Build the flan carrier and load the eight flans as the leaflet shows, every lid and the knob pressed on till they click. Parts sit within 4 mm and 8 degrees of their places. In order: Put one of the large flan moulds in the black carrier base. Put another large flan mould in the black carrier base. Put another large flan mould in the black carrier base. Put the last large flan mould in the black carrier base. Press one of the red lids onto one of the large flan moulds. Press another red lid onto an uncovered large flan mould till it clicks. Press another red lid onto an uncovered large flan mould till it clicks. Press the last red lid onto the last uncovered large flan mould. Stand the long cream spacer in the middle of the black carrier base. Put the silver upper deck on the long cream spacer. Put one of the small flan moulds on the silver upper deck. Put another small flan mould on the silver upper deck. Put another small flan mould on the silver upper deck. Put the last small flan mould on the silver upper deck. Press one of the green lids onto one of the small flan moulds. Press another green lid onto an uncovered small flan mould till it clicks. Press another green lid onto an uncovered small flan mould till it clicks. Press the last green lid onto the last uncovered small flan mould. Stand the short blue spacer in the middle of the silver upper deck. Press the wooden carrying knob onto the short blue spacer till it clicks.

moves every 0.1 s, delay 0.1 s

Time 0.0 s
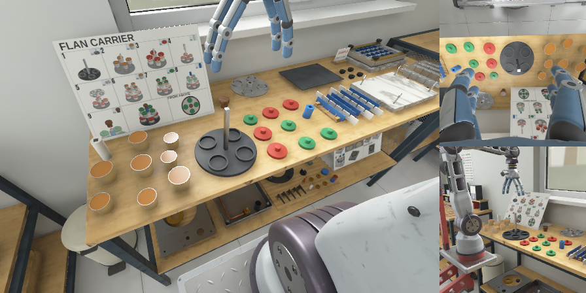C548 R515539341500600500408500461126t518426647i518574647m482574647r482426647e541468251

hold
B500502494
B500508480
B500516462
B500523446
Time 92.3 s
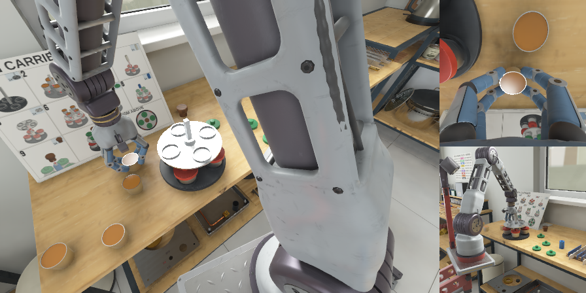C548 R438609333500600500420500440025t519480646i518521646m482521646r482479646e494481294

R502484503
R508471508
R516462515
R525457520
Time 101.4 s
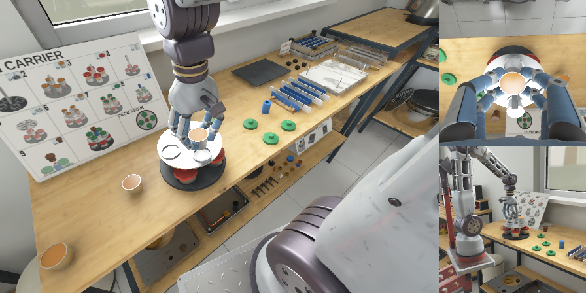C548 R489580327500600500420500440025t519480645i518521645m482520645r482480645e537467264

hold
hold
hold
R502501497
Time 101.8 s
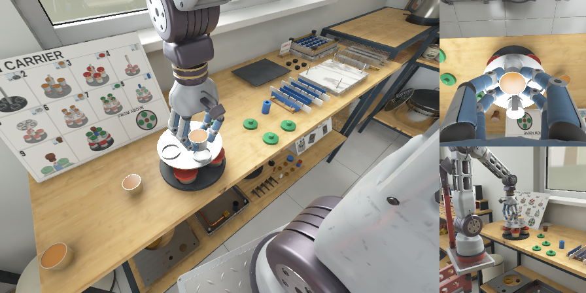C548 R489581327500600500420500440026t518479646i518521645m482521645r482479646e537467264

R503503494
R504504493
R502505495
R502507497
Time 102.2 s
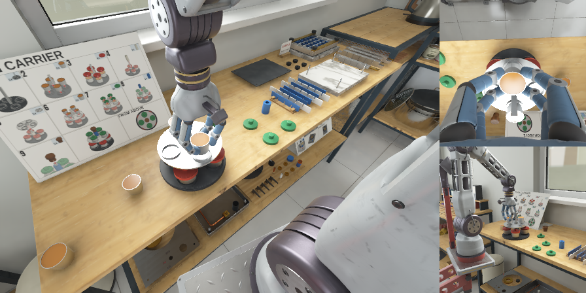C548 R490583325500600500420500440026t518479646i518521645m482521645r482479646e537467263

R501509499
R500510500
R499509500
R500506500
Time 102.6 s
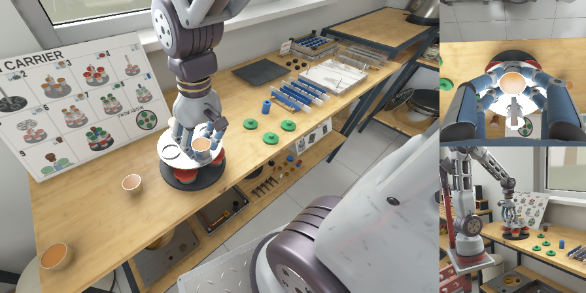C548 R490586325500600500420500440026t518479646i518521645m482521645r482479646e537467264

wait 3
Rt500502499i500497499m500496499r500503499
R500499500t500501500i500499500m500499500r500501500
R500498500t500499500i500501500m500501500r500499500
hold
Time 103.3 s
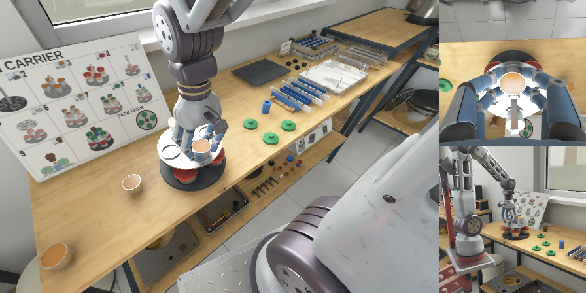C548 R490587325500600500420500440027t518478646i518522646m482521646r482478646e536467265

R500498500t500499500i500501500m500501500r500499500
R500496500t500499500i500501500m500501500r500499500
R499487499500498500500t500495500i500505500m500505500r500495500
R497476498501495500500t500489500i500510500m500510500r500490500
